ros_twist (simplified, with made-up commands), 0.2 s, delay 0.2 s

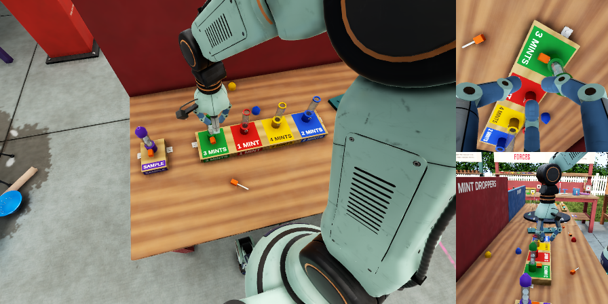R 395 145 186, -1 -2 -100, 100 -7 -1, 28, tips 0 -23 145, 18 11 145, -19 11 145. Base. Head -14 62. Camera 34 195 685, 45 -11 -88, -24 -97 0

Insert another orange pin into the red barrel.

twist: {linear: {x: -0.203, y: -0.038, z: -0.179}, angular: {x: -0.07, y: 0.02, z: -0.20}}
gripper: {position: 0.032}
thumb: {thumb_x: 0.000, thumb_y: -0.067, thumb_z: 0.034}
index: {index_x: 0.088, index_y: 0.052, index_z: 0.045}
middle: {middle_x: -0.088, middle_y: 0.052, middle_z: 0.045}
cmd_vel: {linear: {x: 0.000, y: 0.000}, angular: {z: 0.00}}
head: {pan: 0.00, tilt: 0.00}
